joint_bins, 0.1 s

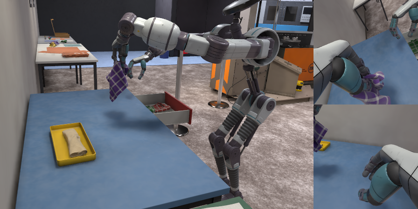R joints 109 60 -90 119 37 -52 95, 759 -162 1020, 25 41 -88, 96 -19 19, 34, tips 22 32 152, 30 86 154, 6 88 154. L joints 117 23 -72 53 106 -79 -45, 924 79 1153, -1 -1 -100, -26 96 0, 0, tips 20 -43 154, 30 -63 155, 6 -64 154. Torso joints 450. Base. Camera 1294 1514 1433, -36 -87 -33, -93 37 4

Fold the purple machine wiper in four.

125 127 131 127 122 133 142 85 128 128 128 128 128 128 128 128 128 129 128 128 129 128 128 129 0 128 128 128 128 128 128 128 128 128 127 128 128 128
